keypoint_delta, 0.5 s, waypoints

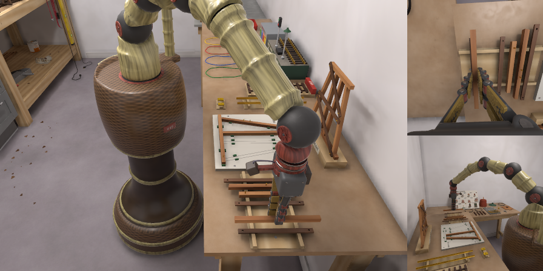R 186 612 441, 2 100 -1, -1 1 100, 12. Camera 690, 0 63 78, 100 1 0

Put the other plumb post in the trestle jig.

R497500701499500514499499492
